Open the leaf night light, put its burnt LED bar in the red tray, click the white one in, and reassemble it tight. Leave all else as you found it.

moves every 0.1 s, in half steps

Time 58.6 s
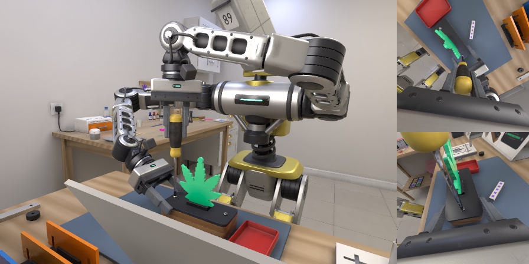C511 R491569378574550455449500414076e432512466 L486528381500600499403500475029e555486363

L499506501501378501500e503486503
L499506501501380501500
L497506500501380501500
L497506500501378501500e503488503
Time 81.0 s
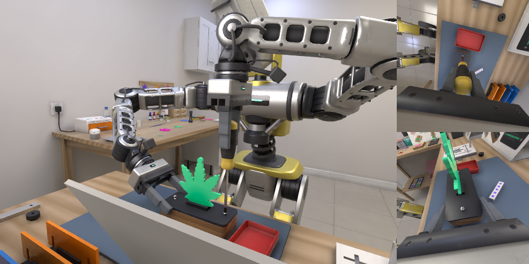C511 R491569378574550455448500414076e432512467 L515528363501600499456499410029e585480351

L499506499500380503500
L499506499499378501500e503480508
L499506499499378501500
L499506499499378501500e506478508
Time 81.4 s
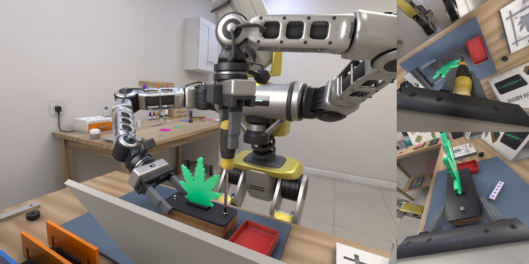C511 R491569378574550455448500414076e432512467 L515528363502600499540499408029e586477353

L500506497499380501500
L500506500499380501500e504478510
L501506499499378501500
L500506500499378501500e504476513
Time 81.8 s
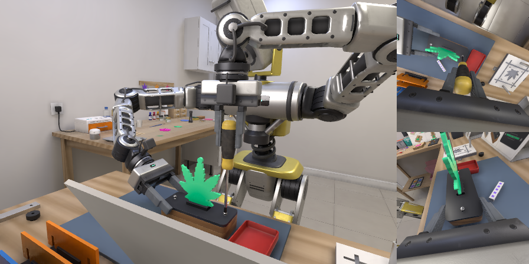C511 R491569378574549455448500414076e432512467 L515528363501600500596499472029e586472355

L500506500499378501500
L500506500500380500500
L501506499500388500500e503476514
L500506500500426500500
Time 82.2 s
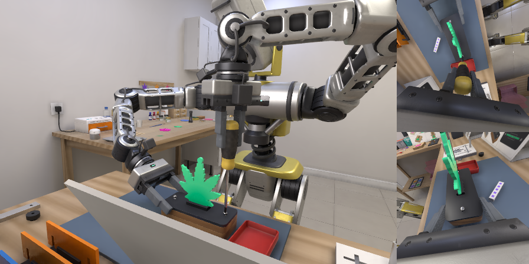C511 R491569378574550455448500414076e432512467 L515528363501600501585499553029e587467358

hold
L500506500500494500500
hold
L501504499
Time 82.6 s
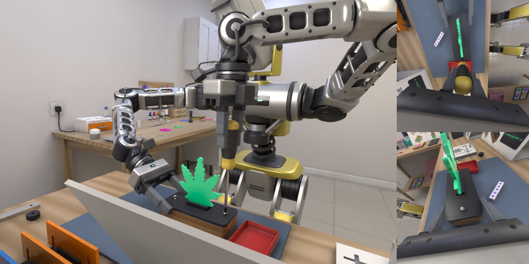C511 R491569378574550455448500414076e432512467 L515528363500600501577499563029e587466358

L500498500
L500492500500506500500
L500490500500548500500
L500494500500592500500e500516489
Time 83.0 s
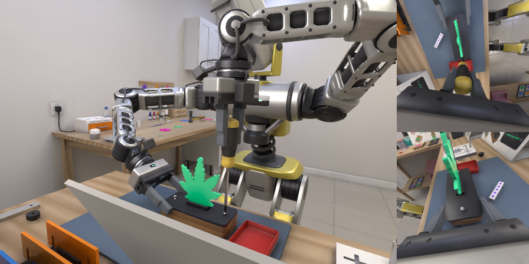C511 R491569378574550455448500414076e432512467 L515527363500600501586499552029e587467358

L500500500500614500500
L499500499500618500500
L499500499500618500500e497522489
L500500500500618500500
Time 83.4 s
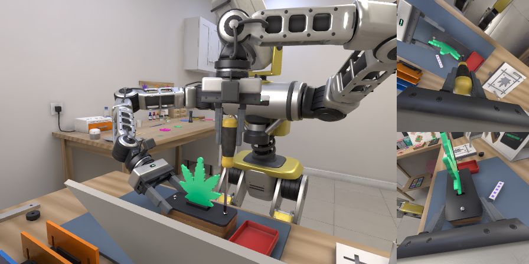C511 R491569378574550455448500414076e432512467 L515527363501600500595499470029e586472355

L500500500500618500500
L500500500500618497500e496522490
L500500500499620499500
L499500501500620500500e497514494
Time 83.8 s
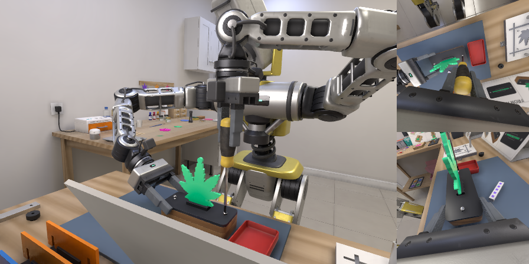C511 R491569378574550455448500414076e432512467 L515527363501600499538499408029e586477353

L500500500500618500500
L499498501500618500500
L500500503500620500500
L501500501499620499500e497516494
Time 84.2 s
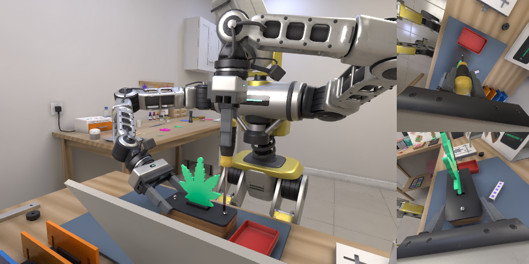C511 R491569378574550455448500414076e432512467 L515526363500600499454499411029e585481351

L501500501499618499500
L500500500500618500500
L500500500501618499500e499514496
L500500500500618500500
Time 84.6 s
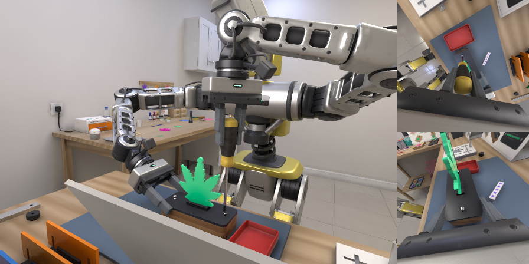C511 R491569378574550455449500414076e432512467 L515527363500600499402499478029e585485350

L500500503500620500500
L503500500500620500500e499516496
L501500499500618500500
L500500500500610500500
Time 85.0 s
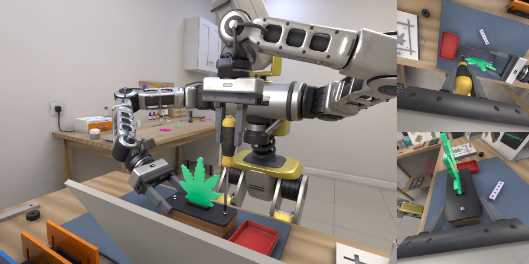C511 R491569378574550455448500414076e432512467 L515527363499600500420499560029e585488349

L500508500500572500500
L500512500500520500500
L500510500500456500500e504492501
L499506501500406500500e506484503
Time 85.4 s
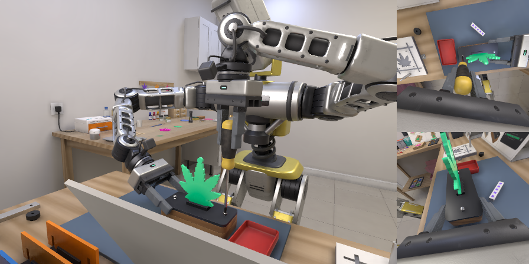C511 R491569378574550455448500414076e432512467 L515528363499600499433500574029e584489349

L499506501501384501500
L499506501501380501500
L499506501501380501500e501484504
L497506500501378501500
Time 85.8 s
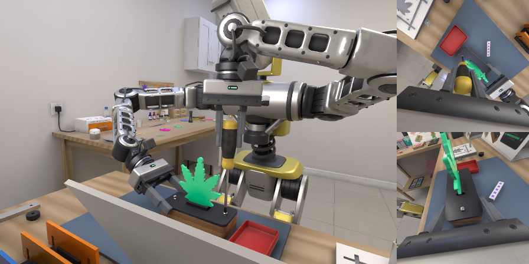C511 R491569378574550455448500414076e432512467 L515528363500600499400500499029e585486350

L497506500501378501500
L497506500500378503500e501486504
L499506501500380503500
L499506499500380503500e506482506
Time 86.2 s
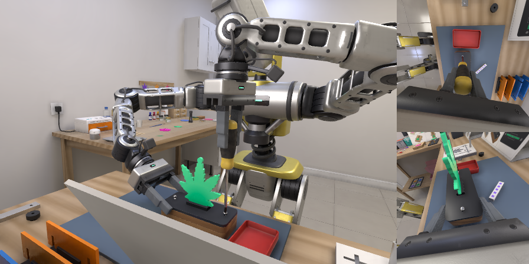C511 R491569378574550455448500414076e432512467 L515528363501600498437499422029e585483351

L499506499500378503500
L499506499500378503500
L499506499499378501500e504480507
L499506499499378501500
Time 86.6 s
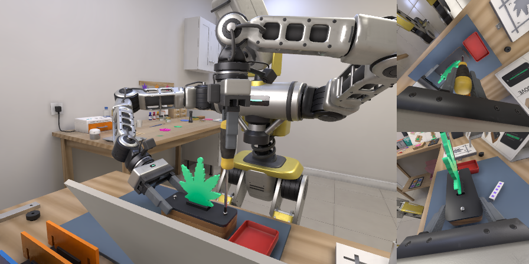C511 R491569378574550455448500414076e432512467 L515528363502600499519499402029e585478352

L499506499499378501500
L500506500499380501500e506480508
L501506499499380501500
L500506500499378501500
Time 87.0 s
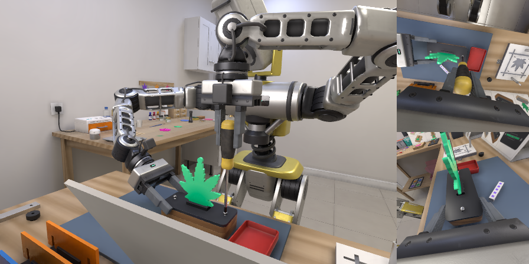C511 R491569378574550455448500414076e432512467 L515528363502600500587499451029e586474354

L500506500499378501500e503476511
L500506500499378501500
L500506500499378501500
L500506500500388500500e503476514
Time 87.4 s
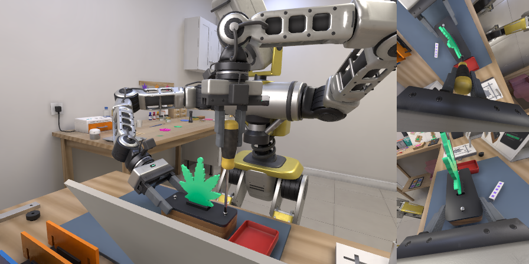C511 R491569378574550455448500414076e432512467 L515528363501600500593499536029e587470356

L500506500500428500500
L501506499500470500500
hold
hold
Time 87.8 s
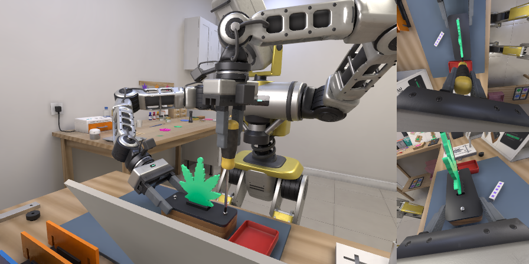C511 R491569378574550455448500414076e432512467 L515528363501600501577499563029e587467358

L500498500
L500492500500508500500
L500490500500548500500
L500494500500590500500
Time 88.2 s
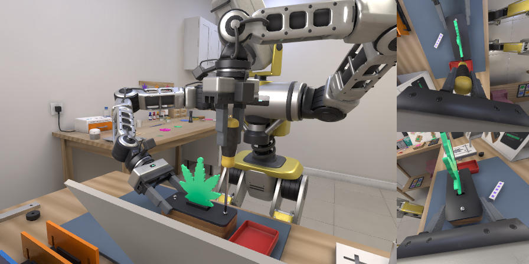C511 R491569378574550455448500414076e432512467 L515526363501600501586499552029e587468357

L499500499500612500500e498520487
L499500499500618500500
L500500500500620500500
L500500500500620500500e496522490
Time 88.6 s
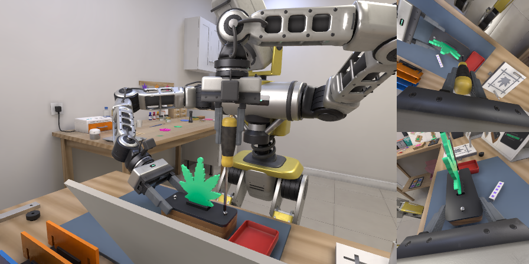C511 R491569378574550455448500414076e432512467 L515526363501600500592499460029e586474354

L500500500501618499500
L500500500501618499500
L500500500500618500500e497518492
L500500500500620500500
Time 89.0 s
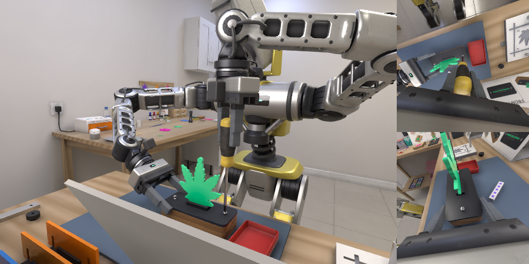C511 R491569378574550455449500414076e432512467 L515527363501600500539499408029e586478352

L499498501500620500500
L499500501500618500500e497516494
L500500500500618500500
L501500501500618500500
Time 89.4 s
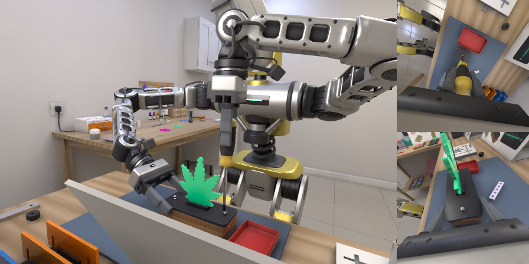C511 R491569378574550455448500414076e432512467 L515526363500600499454499411029e585481351

L500500500500620500500e499516496
L501500501500620500500
L501500501500618500500
L500500500500618500500e499514496
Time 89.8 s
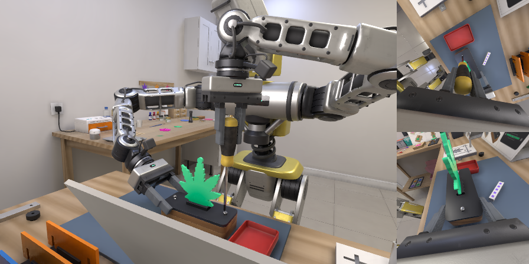C511 R491569378574550455448500414076e432512467 L515526363499600499402499478029e585486350

L500500500500620500500
L501498501500620500500
L501500501500618500500e497514497
L500502500500610500500
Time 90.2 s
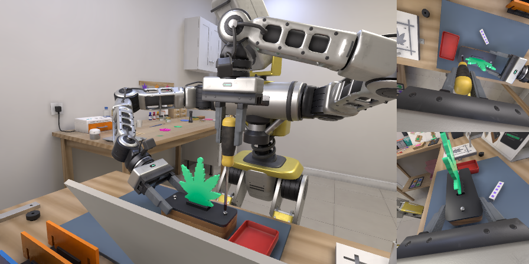C511 R491569378574550455448500414076e432512467 L515527364499600500427500568029e584489349

L500508500500570500500
L500512500500520500500
L500510500500456500500
L499506501501408501500e504490501
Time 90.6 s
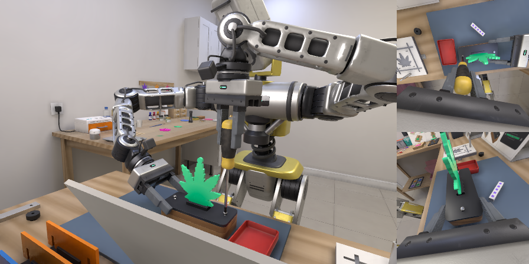C511 R491569378574550455448500414076e432512467 L515528363500600499433500574029e584490349

L499506501501384501500
L499506501501380501500
L499506501501378501500e504482504
L497506500501378501500
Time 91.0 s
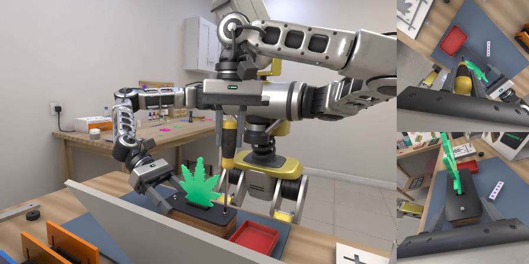C511 R491569378574550455448500414076e432512467 L515528363500600499400500498029e584487349

L497506500501378501500
L497506500500380503500
L499506501500380503500e504484504
L499506499500378503500
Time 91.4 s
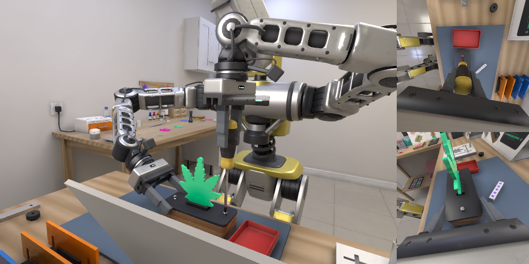C511 R491569378574550455448500414076e432512467 L515528363501600498437499423029e585483350

L499506499500378503500
L499506499500378503500e506482506
L499506499500378503500
L499506499499378501500
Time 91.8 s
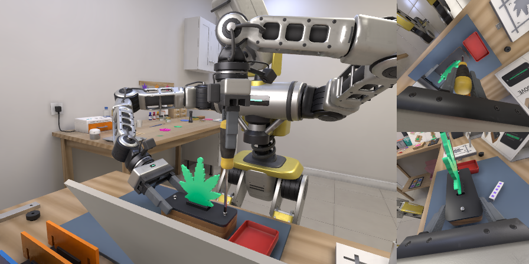C511 R491569378574550455448500414076e432512467 L515528363501600499519499402029e585479352

L499506499499380501500e504480507
L500506500499380501500
L501506499499378501500
L501506499499378501500e506480508
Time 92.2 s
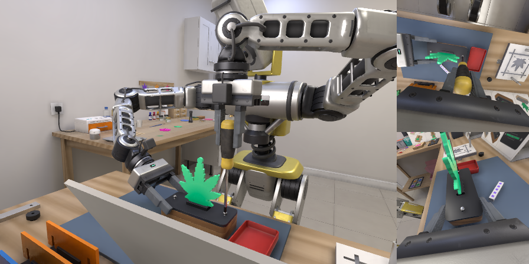C511 R491569378574550455448500414076e432512467 L515528363501600500587499451029e586476353

L501506499499378501500
L500506500500378500500e504476513
L500506500500380500500
L500506500500388500500
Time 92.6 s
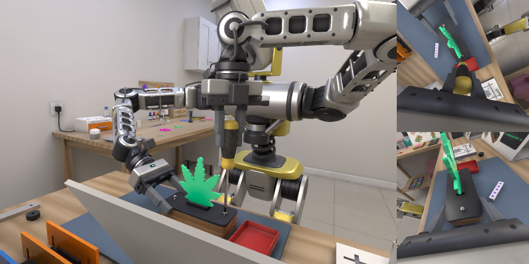C511 R491569378574550455448500414076e432512467 L515528363501600501593499536029e587471356

L500506500500426500500
hold
hold
L501506499500498500500
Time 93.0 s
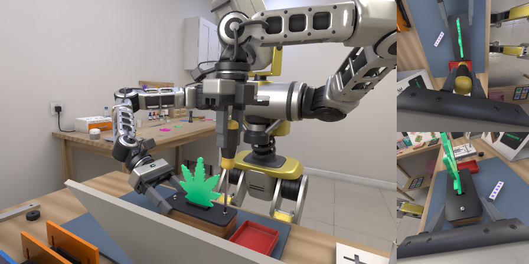C511 R491569378574550455448500414076e432512467 L515528363501600501578499563029e587469356

R501500501500500500516 L501504499
L501494499
L503484500500496500500e502486507
L506476497500486500500
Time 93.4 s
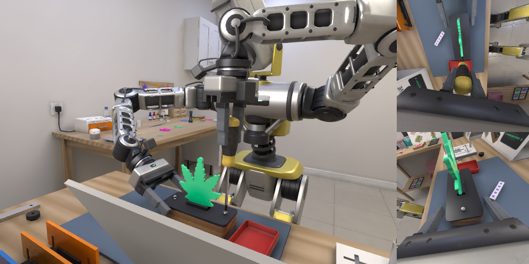C511 R491569379574550455448500414092e432512467 L516525363500600501576499565029e587468357

R500498497 L511474494500476500500
R514490488 L517474491500470500500
R528478480 L518474493500470500500
R538476475 L515476493500470500500
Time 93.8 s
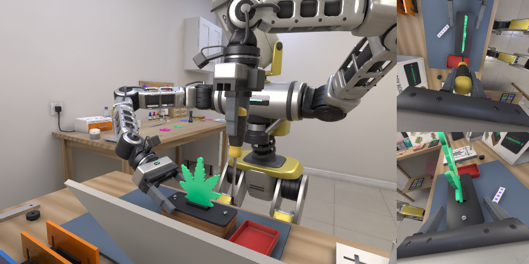C511 R495566376574550455448500414092e433511465 L519520362500600501561499579029e590465358

R542480474 L513482493500472500500
R538488475 L507490496500482500500
R529496481
R515500490
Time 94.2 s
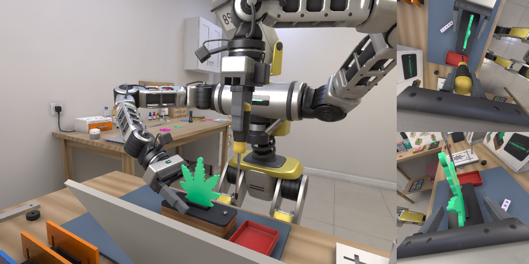C511 R502564371574550455448500414092e434509458 L520518361500600501552499586029e592464359

R506500497 L499500501500500500500
hold
hold
R500500500500500500460
R500500500500500500460
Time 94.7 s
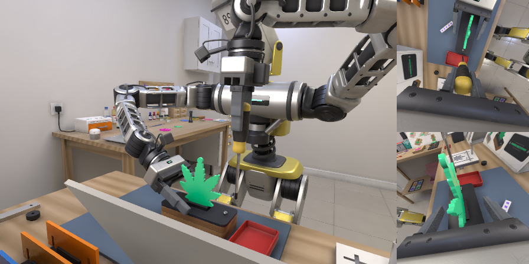C511 R502564371574550455448500414080e435509457 L520518361500600501552499586029e592464359

R500500500500500500460
R500500500500500500460
R500500500500500500460
hold
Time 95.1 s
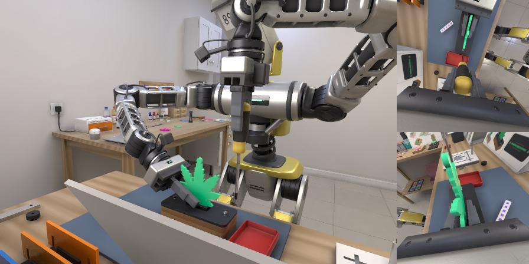C511 R502563371574550455448500414019e435509457 L520518361500600501552499586029e592464359

hold
hold
R494478503
R486460509
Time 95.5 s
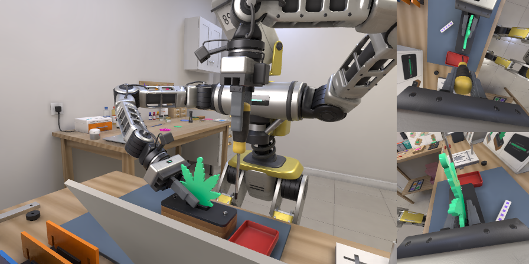C511 R502562371574550455448500414019e434508458 L520518361500600501552499586029e592464359

R459464525e489474540
R431484542
R417496551
R416500552
